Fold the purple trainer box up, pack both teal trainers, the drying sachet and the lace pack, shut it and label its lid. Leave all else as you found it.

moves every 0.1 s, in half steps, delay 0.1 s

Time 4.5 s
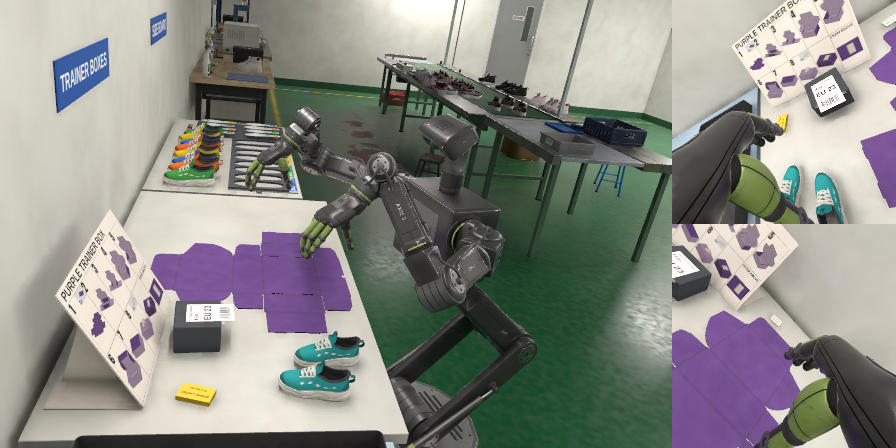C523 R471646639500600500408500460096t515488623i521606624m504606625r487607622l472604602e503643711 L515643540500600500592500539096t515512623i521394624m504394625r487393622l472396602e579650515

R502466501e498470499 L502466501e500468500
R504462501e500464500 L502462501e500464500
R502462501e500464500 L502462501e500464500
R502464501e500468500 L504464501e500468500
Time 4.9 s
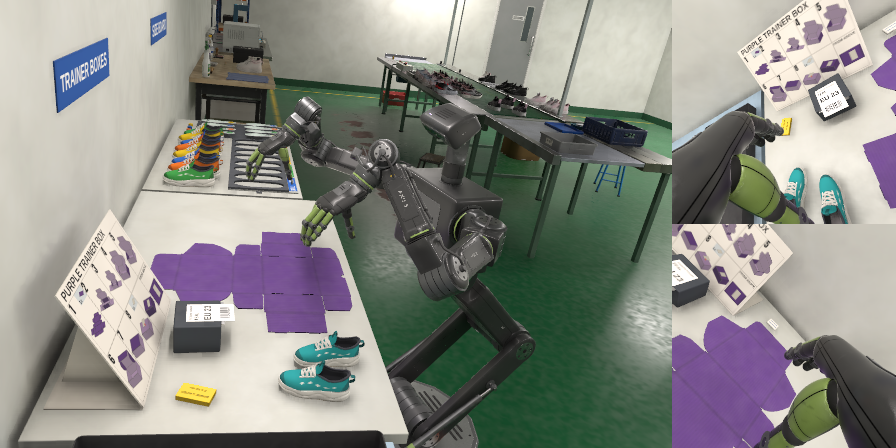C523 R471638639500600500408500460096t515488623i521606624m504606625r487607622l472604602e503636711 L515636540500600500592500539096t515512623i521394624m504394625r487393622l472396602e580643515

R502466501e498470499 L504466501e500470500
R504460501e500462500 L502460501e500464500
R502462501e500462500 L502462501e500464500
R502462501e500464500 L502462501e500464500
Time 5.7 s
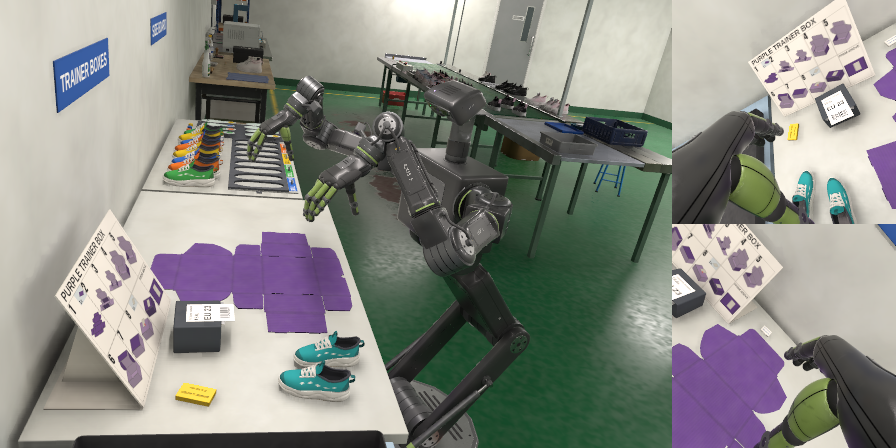C523 R471624639500600500408500460096t515488623i521606624m504606625r487607622l472604602e503621711 L515621540500600500592500539096t515512623i521394624m504394625r487393622l472396602e580627515

hold
R502498501
hold
hold
B500498496
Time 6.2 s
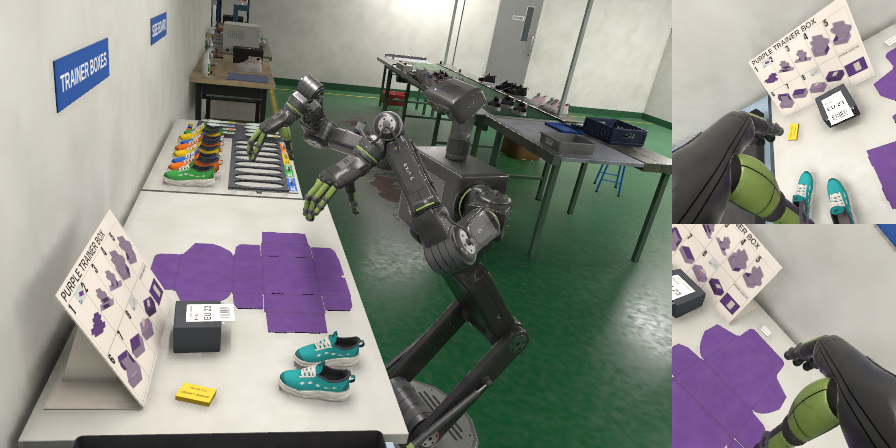C523 R471624639500600500408500460096t515488623i521606624m504606625r487607622l472604602e503620711 L515621540500600500592500539096t515512623i521394624m504394625r487393622l472396602e580627515

B501493483
B502486466
B502480451
B502477442
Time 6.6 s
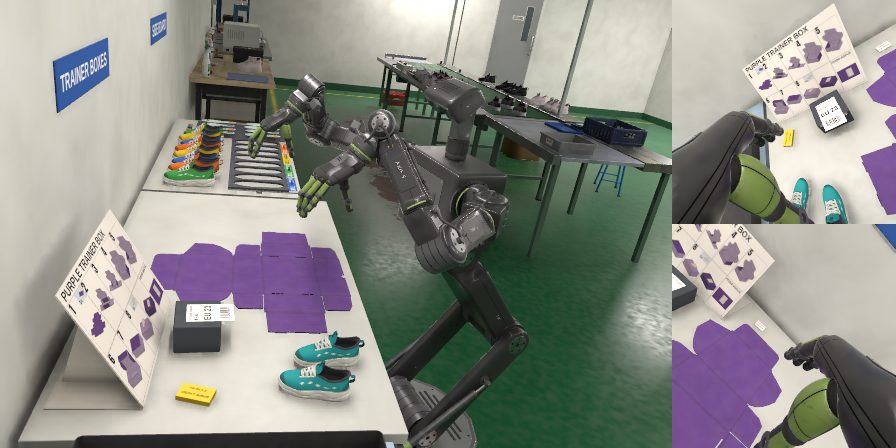C523 R471624644500600500407500463096t515488623i521606624m504606625r487607622l472604602e506620719 L512622544499600501593500536096t515512623i521394624m504394625r487393622l472396602e572627519

B503476442
B503480450
B502486465
L507498490 B500494484
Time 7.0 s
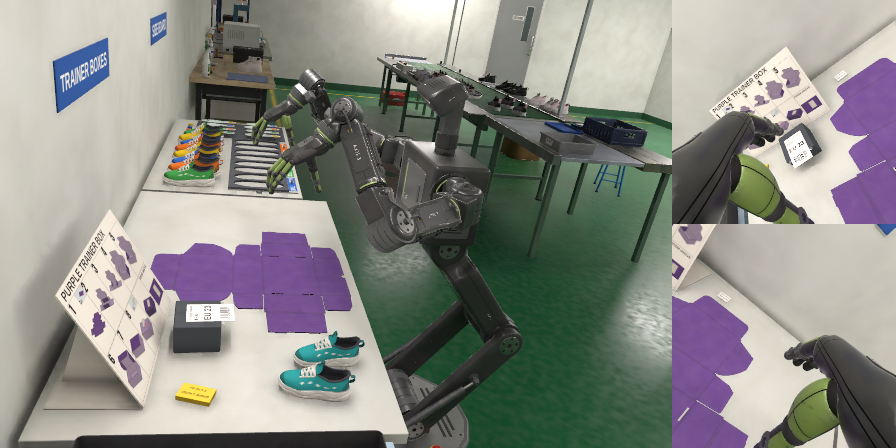C523 R469624678500600499402500479096t515488623i521606624m504606625r487607622l472604602e516620744 L492621572500600500598500520096t515512623i521394624m504394625r487393622l472396602e549627535

hold
hold
hold
hold
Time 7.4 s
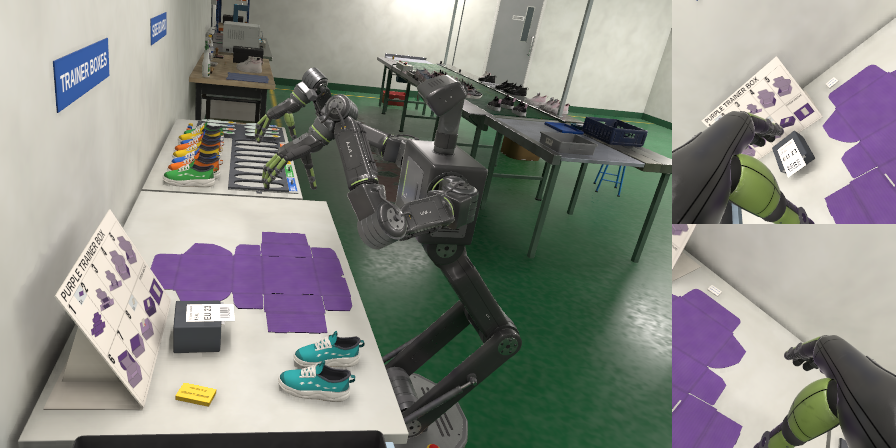C523 R470624684500600500401500483096t515488623i521606624m504606625r487607622l472604602e518619747 L489621578500600500599500516096t515512623i521394624m504394625r487393622l472396602e545627538

hold
hold
hold
hold
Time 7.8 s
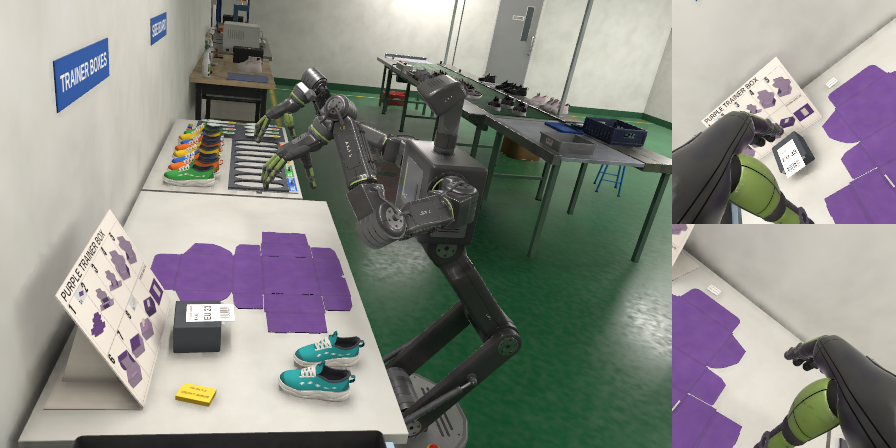C523 R470624685500600500401500484096t515488623i521606624m504606625r487607622l472604602e518620747 L488621579500600500599500516096t515512623i521394624m504394625r487393622l472396602e545627538

hold
E501501
E510512
E524528
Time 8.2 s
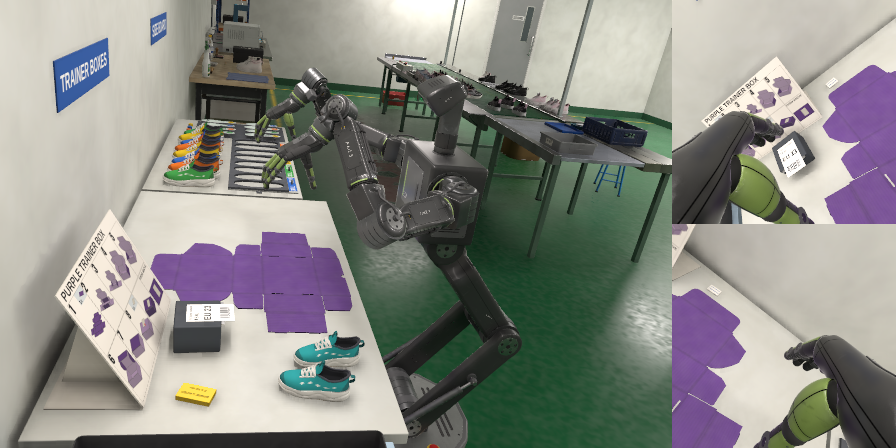C523 R470624685500600500401500483096t515488623i521606624m504606625r487607622l472604602e518620747 L488621578500600500599500516096t515512623i521394624m504394625r487393622l472396602e545627538

E532538
E526532
hold
hold
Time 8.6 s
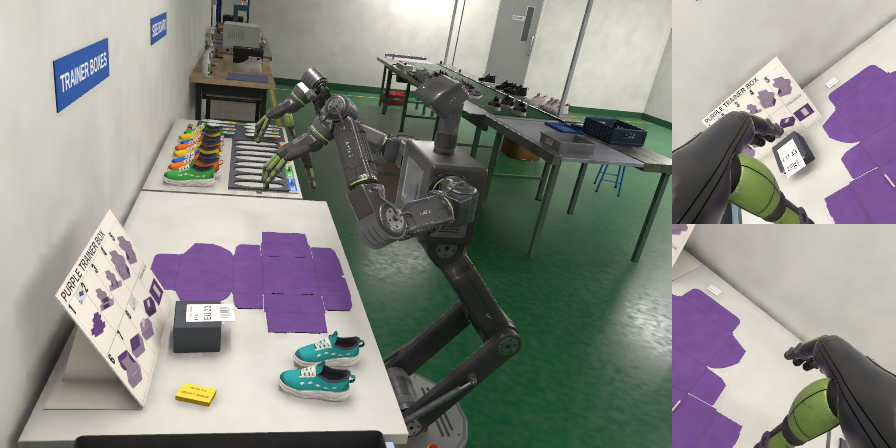C523 R470624685500600500401500483096t515488623i521606624m504606625r487607622l472604602e518620747 L488621578500600500599500516096t515512623i521394624m504394625r487393622l472396602e545627538

hold
hold
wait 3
Li499500500m500505500r500501500
Li497500500m500529496r500518501l500505503
